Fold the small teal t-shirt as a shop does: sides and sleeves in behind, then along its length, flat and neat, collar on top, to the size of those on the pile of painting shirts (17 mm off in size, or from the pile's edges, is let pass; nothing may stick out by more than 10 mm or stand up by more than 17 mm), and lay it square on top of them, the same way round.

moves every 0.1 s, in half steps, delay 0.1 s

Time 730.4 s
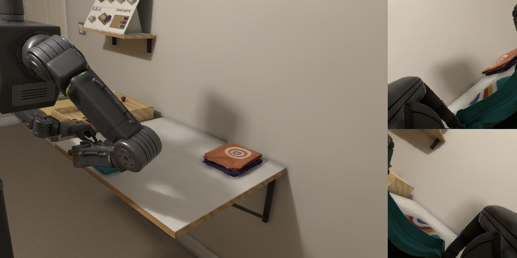C521 R437637522516578561537438569000t513529605i514542605m505538553r491536547l482536543e474588433 L411637548560578519432562461000t513468605i514456606m505462553r491464547l482465543e310592571

R490508488505500498500e481512482 L489508489502500494500
R489510485506500496500 L488510487502500494500
R489510485506500496500 L486510486504500495500
R489510485506500496500 L486510486504500495500
R489510485505500498500e482512487 L488510487504500495500
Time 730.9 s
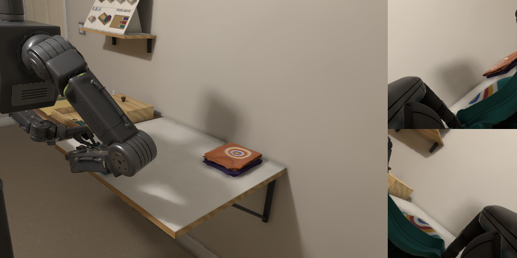C521 R435638520518575564535435567000t513529605i514542605m505538553r491536547l482536543e471590431 L410638546563575520434565462000t513468605i514456606m505462553r491464547l482465543e309593570

R486510486505500498500e478512483 L488510487502500494500
R486510486505500498500e479512481 L488510487502500494500
R488510487506500496500 L488510487502500494500
R489510485 L488510487504500495500
R490510488505500498500 L490510488504500495500
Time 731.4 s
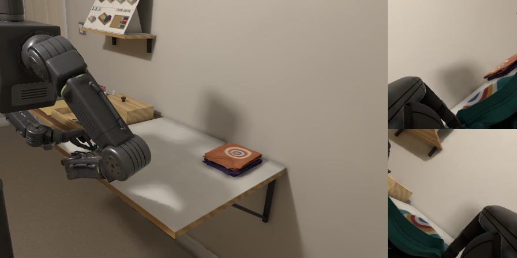C521 R433640518519573566534432565000t513529605i514542605m505538553r491536547l482536543e467592428 L407640544565573522437568463000t513468605i514456606m505462553r491464547l482465543e309594568

R492510488505500498500e485508488 L491510490
R493508491e482508485 L491508490501500496500
R494506493e482508485 L493506491
R494504493 L494504493501500498500
hold
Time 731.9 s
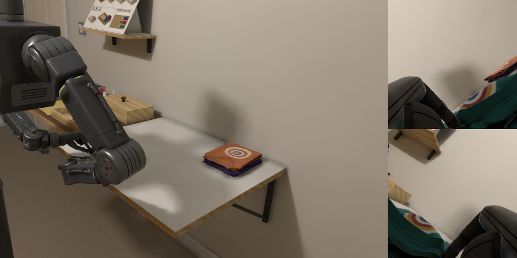C521 R432642516520570568533430563000t513529605i514542605m505538553r491536547l482536543e465594426 L406642542567571523438570464000t513468605i514456606m505462553r491464547l482465543e309595566

hold
hold
L498500499
R497500497 L497500497501500498500
R495502496503500499500 L494502493
R494504493 L492502493
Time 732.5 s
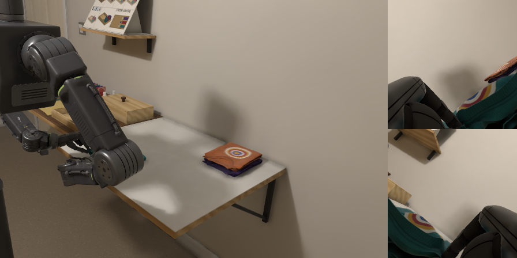C521 R431642516520570568533429563000t513529605i514542605m505538553r491536547l482536543e464594425 L405643541568570523439571465000t513468605i514456606m505462553r491464547l482465543e308596566

R494506493 L491504490
R493506491 L491504490501500498500
R493506491503500499500 L491506490
R493506491e486506491 L491506490501500498500
R492506493e483506487 L489506489503500499500
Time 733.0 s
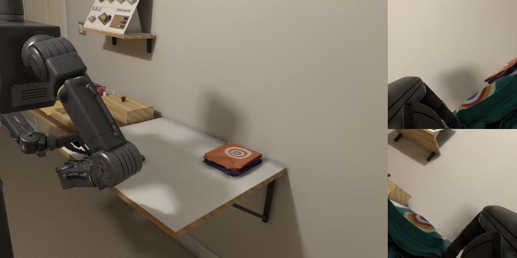C521 R430644514521569569533428562000t513529605i514542605m505538553r491536547l482536543e463595425 L404643540568569523440571465000t513468605i514456606m505462553r491464547l482465543e308596565

R494506493503500499500e482506485 L489508489503500497500
R494506493 L491508490
R495506492 L493506491
R496506494501500498500 L494506493
R498504495 L494504493501500498500
